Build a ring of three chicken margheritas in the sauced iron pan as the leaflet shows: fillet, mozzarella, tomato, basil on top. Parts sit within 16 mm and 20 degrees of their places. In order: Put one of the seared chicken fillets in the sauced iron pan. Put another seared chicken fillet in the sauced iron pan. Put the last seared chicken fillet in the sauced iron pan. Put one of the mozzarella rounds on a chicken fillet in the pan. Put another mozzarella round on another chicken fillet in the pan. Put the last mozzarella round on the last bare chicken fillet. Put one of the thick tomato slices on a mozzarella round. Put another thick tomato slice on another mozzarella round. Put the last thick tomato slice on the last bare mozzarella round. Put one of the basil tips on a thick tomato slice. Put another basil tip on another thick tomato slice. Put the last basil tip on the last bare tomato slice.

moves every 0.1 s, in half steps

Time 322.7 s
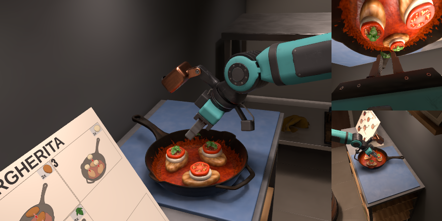C525 R508603428445579529455501411024

R510504371498482502500
R509512395498486502500
R506518426498488500500
R504518454
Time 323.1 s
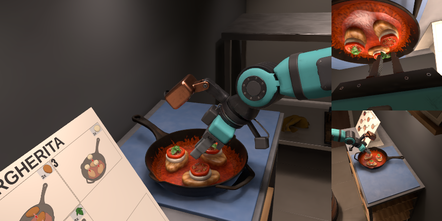C525 R509605410443579523462500407024

hold
hold
hold
hold
hold
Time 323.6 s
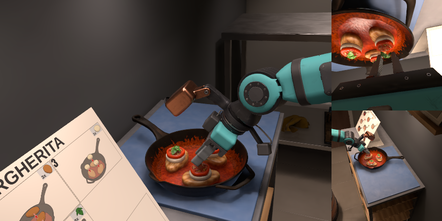C525 R509607408443579522464500407024

hold
R502498500
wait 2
R502510498
R502520498
R502524498
R502518500
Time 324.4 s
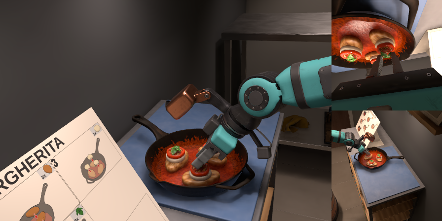C525 R510609408443579522464500407024

R502510500
hold
hold
hold
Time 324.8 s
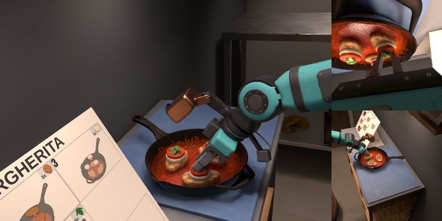C525 R510611408443579522464500407024

hold
R502496498502500500540
R502494498502500500540
R502482498502500500540
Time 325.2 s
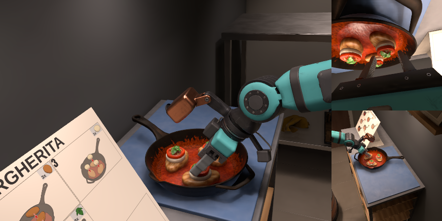C525 R510611408443579522464500407067

R507470497500500500540
R519448488500504500528
R536430477500510500500
R557414466500516500500
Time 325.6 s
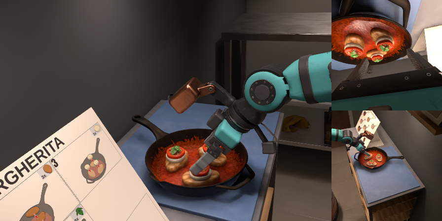C525 R513603406443579524462500408104

R573410457500518500500
R585410451500520500500
R590416446500520500500
R587426448500520500500
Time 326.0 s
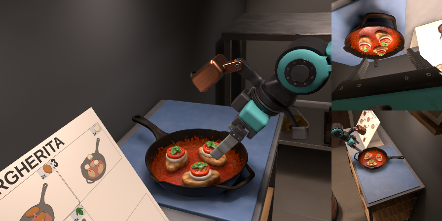C525 R525589398446579530452500412104

R581440450500518500500
R564462461500514500500
R545482471500510500500
R526494483
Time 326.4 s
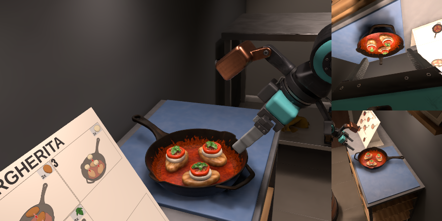C525 R535583392448579534445500416104

hold
hold
hold
hold
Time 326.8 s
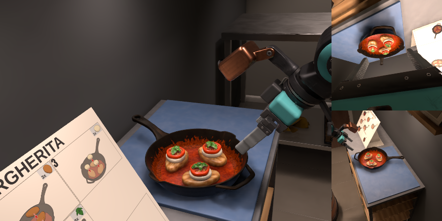C525 R536583391449579534445500417104

hold
hold
hold
hold
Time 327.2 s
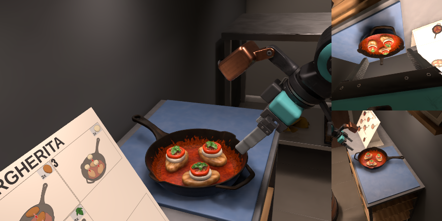C525 R536583391449579534445500417104

done
